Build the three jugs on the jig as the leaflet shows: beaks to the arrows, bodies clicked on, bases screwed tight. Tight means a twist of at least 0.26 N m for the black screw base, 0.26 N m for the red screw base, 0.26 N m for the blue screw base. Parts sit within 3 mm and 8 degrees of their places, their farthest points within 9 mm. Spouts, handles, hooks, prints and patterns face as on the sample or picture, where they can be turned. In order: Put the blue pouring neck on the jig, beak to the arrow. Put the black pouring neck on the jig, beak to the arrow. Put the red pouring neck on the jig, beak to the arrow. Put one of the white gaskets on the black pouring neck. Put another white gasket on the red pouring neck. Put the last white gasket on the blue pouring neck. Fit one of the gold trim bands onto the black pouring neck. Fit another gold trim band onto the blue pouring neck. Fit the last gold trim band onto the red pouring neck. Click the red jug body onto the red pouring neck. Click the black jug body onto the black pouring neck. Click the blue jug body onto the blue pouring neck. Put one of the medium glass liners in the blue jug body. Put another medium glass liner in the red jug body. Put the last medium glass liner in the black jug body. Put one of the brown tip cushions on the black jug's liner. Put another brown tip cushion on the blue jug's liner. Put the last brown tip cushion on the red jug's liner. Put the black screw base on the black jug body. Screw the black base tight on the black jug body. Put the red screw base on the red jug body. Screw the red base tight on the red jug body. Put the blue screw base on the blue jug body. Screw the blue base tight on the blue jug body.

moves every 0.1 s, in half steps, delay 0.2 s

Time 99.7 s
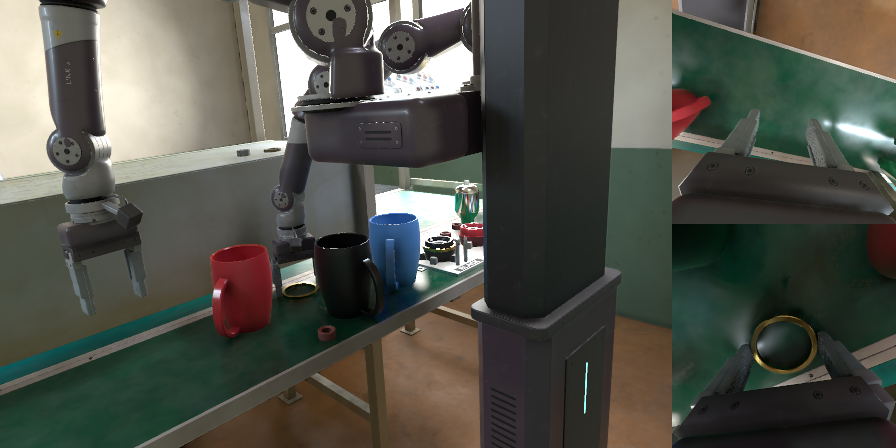C515 R465610516500600500406500466087e499493504 L407567415500600500429500429066e428443415

R502486501499500502496
R503470502
R508444503500500500500
R518420506
R536410515
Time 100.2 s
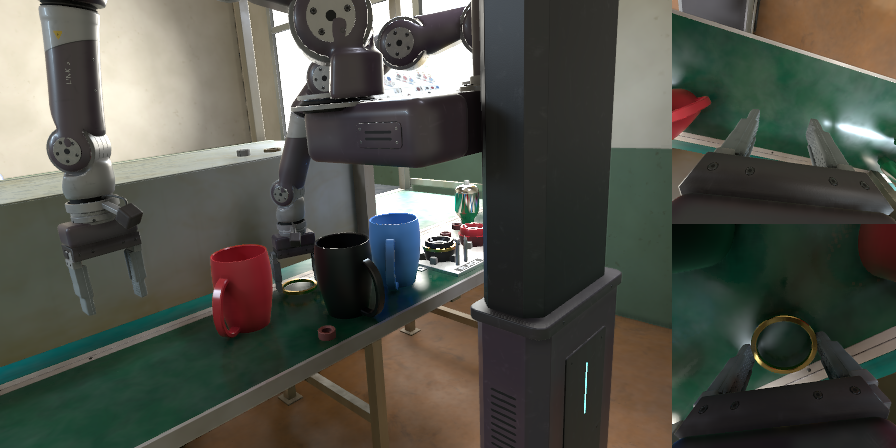C515 R466604517499600500406499466087e498486505 L407567415500600500429500429066e428443415

R558414526
R570420533
R578424536
R581428535
R578430533
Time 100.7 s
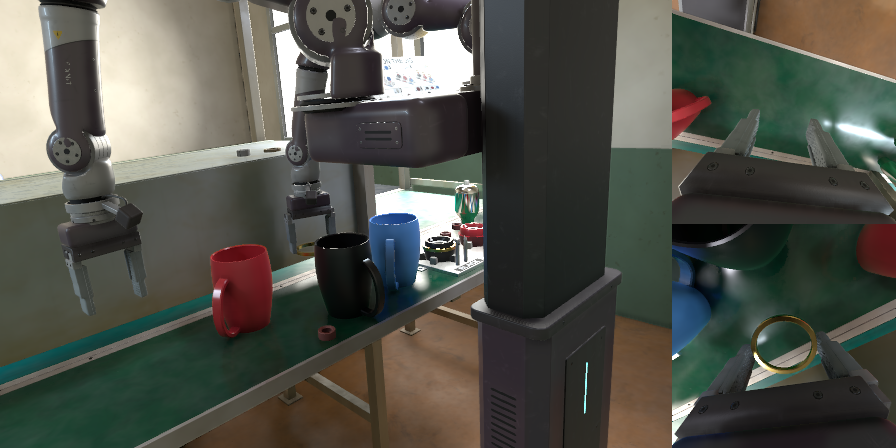C515 R480582524499600500406499466087e503460513 L408567415500600500429500429066e428443415

R567438530
R558450526
R546468519
R540480517
R552490524
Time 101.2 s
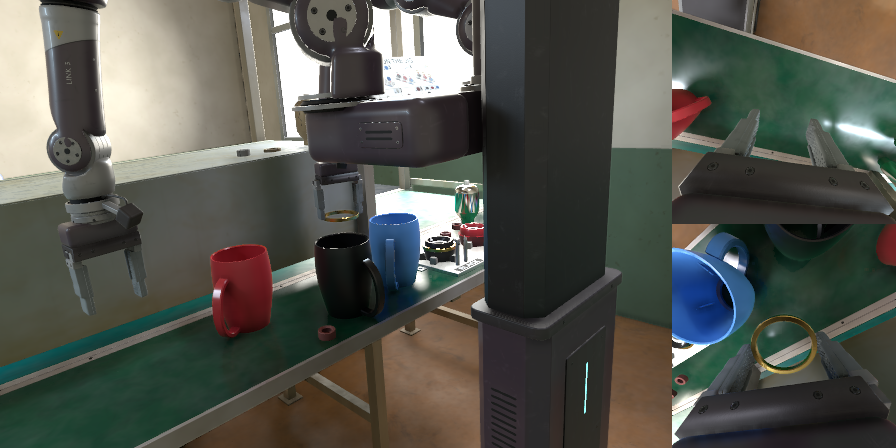C515 R496568531499600500406500466087e513444519 L408567415500600500429500429066e427443415

R569496531
R588498539
R598498546
R602498547
R601500548500500500500
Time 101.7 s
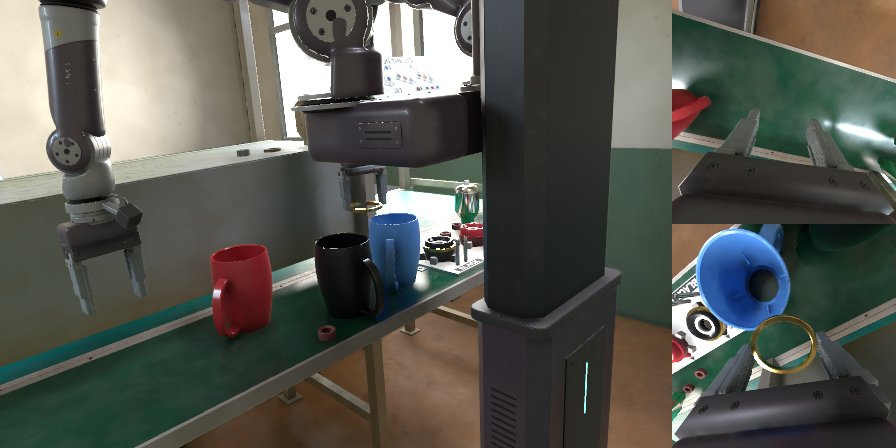C515 R513567539500600500406500466087e522442527 L407567415500600500429500429066e427443415

R601504548
R601508548
R598516549
R597526550
R596530552
